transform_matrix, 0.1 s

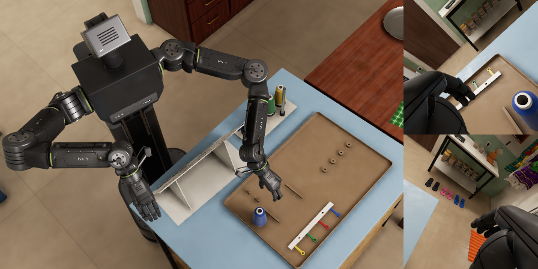R 534 -118 470, 0 0 -100, 100 0 0, 81, tips 13 -10 103, 18 89 104, 3 90 105, -11 90 102, -24 88 86. L 590 291 168, -1 -1 -100, -96 -27 1, 56, tips 12 -5 105, 20 -73 106, 5 -73 106, -8 -34 56, -17 -33 50. Base. Camera 1179 -143 1763, -51 18 -84, 49 86 -11
right matrix: 0.002 1.000 -0.001 0.534 1.000 -0.002 -0.002 -0.118 -0.002 -0.001 -1.000 0.470; gripper: 0.081; thumb: 0.013 -0.010 0.103; index: 0.018 0.089 0.104; middle: 0.003 0.090 0.105; ring: -0.011 0.090 0.102; little: -0.024 0.088 0.086
left matrix: 0.267 -0.964 -0.007 0.590 -0.964 -0.267 -0.007 0.291 0.005 0.008 -1.000 0.168; gripper: 0.056; thumb: 0.012 -0.005 0.105; index: 0.020 -0.073 0.106; middle: 0.005 -0.073 0.106; ring: -0.008 -0.034 0.056; little: -0.017 -0.033 0.050
base: 0.000 0.000 0.000

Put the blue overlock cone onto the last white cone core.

right matrix: 0.002 1.000 -0.002 0.534 1.000 -0.002 -0.002 -0.118 -0.002 -0.002 -1.000 0.470
left matrix: 0.257 -0.966 0.002 0.608 -0.966 -0.257 -0.002 0.244 0.003 -0.001 -1.000 0.151; index: 0.020 -0.073 0.105; ring: -0.008 -0.034 0.055; little: -0.017 -0.033 0.051
